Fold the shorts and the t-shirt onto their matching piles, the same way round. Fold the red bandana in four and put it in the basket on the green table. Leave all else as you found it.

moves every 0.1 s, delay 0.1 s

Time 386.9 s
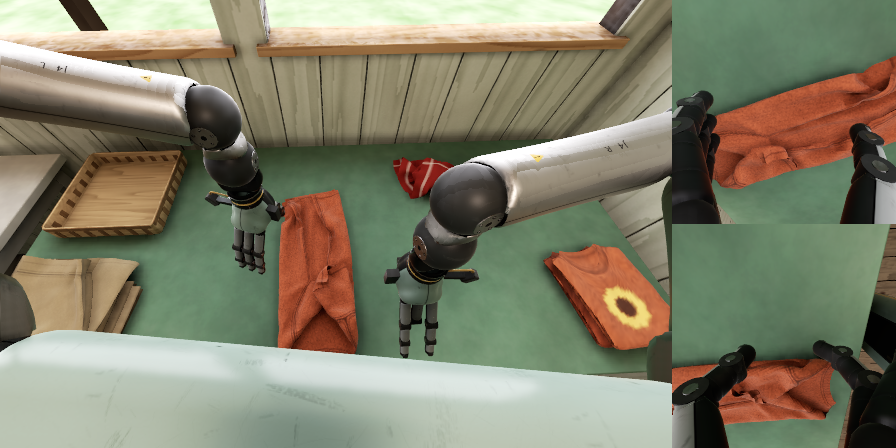C557 R536634289500600499506499400055t500463645i523602629m500536647r477603629e605548305 L462632320500600500528500596126t500575645i523427647m500427647r477427647e396530309 E505557

L500500478500487501500
L501499484499491500500
L501499488499494500500
L500500493500497500500
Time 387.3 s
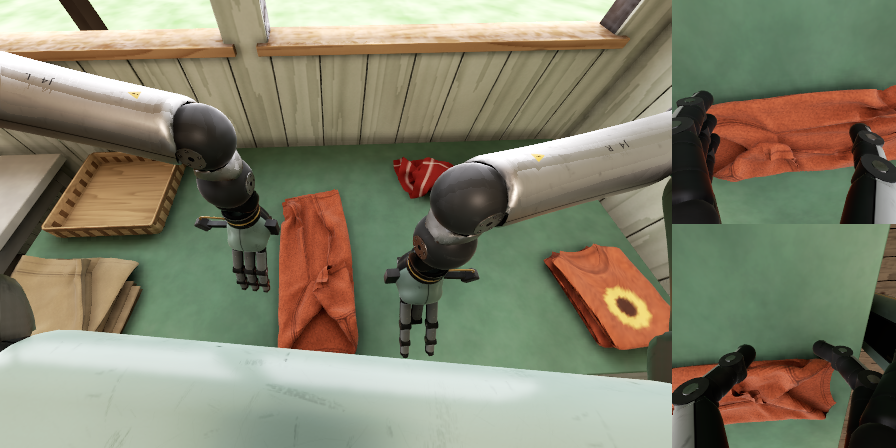C557 R536634289500600499506499400055t500463645i523602629m500536647r477603629e605548305 L462632311500600500509500600126t500575645i523427647m500427647r477427647e396530309 E505557

hold
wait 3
L501499499
hold
Li500499500m500499500r500499500
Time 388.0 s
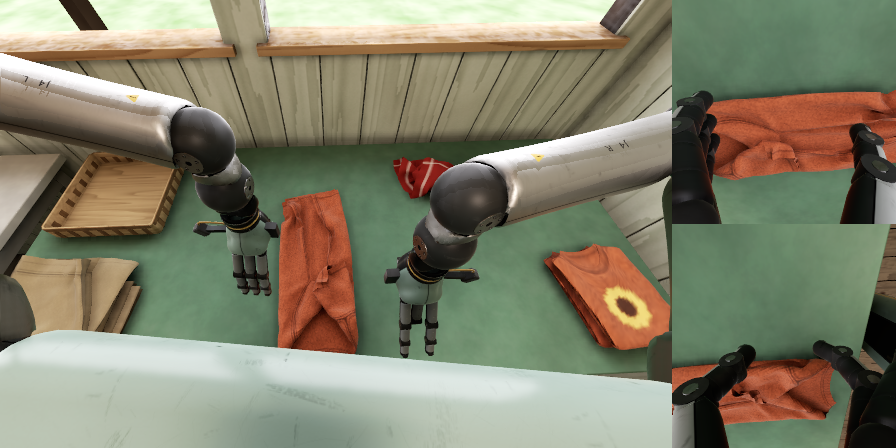C557 R536634289500600499506499400055t500463645i523602629m500536647r477603629e605548305 L462632309500600500506500600126t500575645i523427647m500427647r477427647e396530309 E505557

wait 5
Rt500498501i500499501m500502501r500498502
Rt500489503i500492506m500511502r500492506
Rt500478504i500482513m500524503r500482513
Rt500468501i500477515m500528501r500480513
Rt500470498i500478512m500527498r500479512
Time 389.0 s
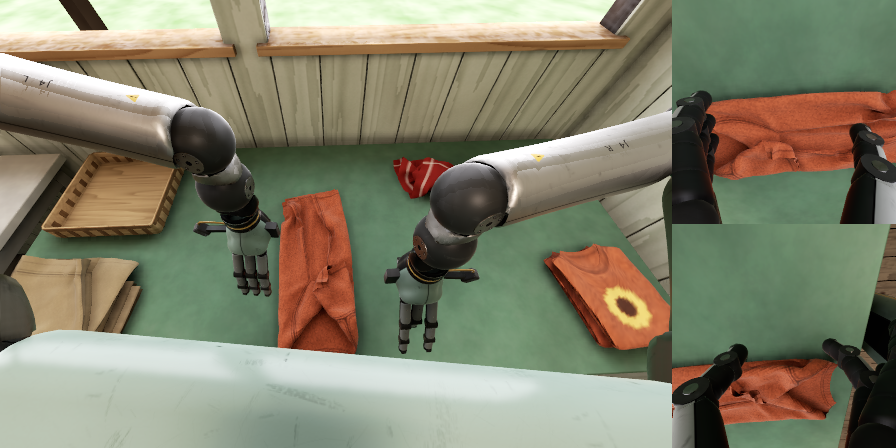C557 R536634289500600499506499400084t500450648i523592637m500551650r477592637e605548305 L462632309500600500506500600126t500575645i523426647m500426646r477426647e396530309 E505557

Rt500480496m500517497r500485507
Rt500489497m500510498
Rt500496498m500504499
hold
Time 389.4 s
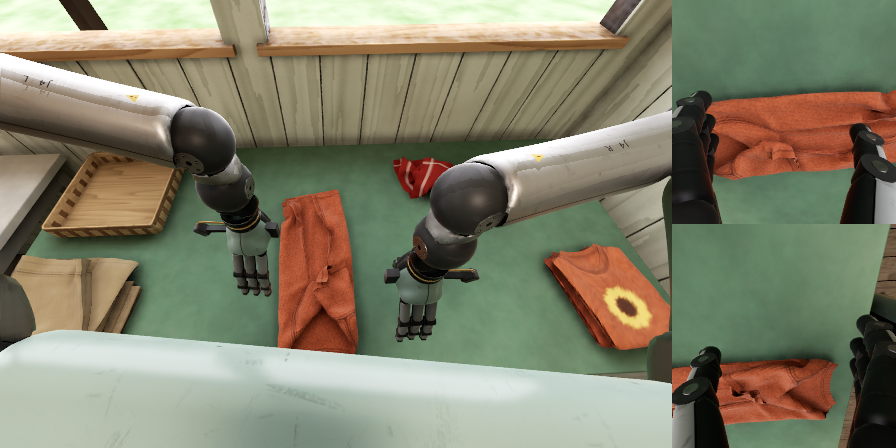C557 R536634289500600499506499400126t500427646i523575646m500572647r477575646e605548305 L462632309500600500506500600126t500575645i523426647m500426646r477426647e396530309 E505557

Rt500499499 B496501504
B483503516
B468505530
B458506540
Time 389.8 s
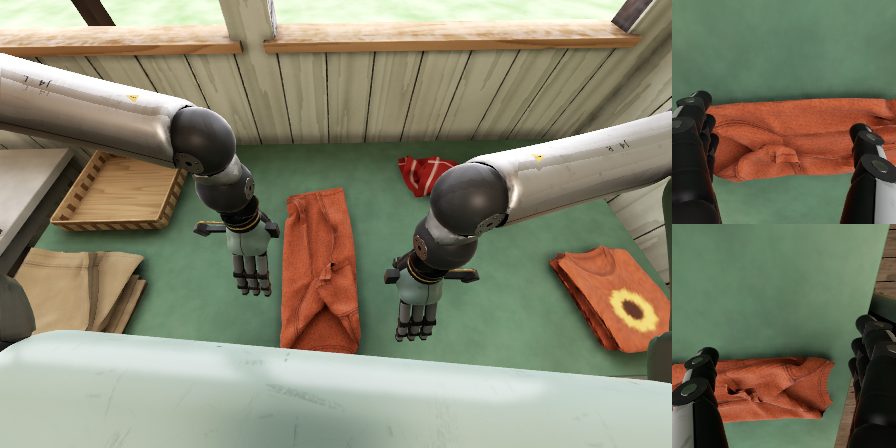C558 R536634288499600498506498400126t500425645i523574646m500574647r477574647e605548303 L462632308499600499506501600126t500575645i523426647m500426646r477426647e396530309 E505557

B457507540
B466506532
B484503515
hold
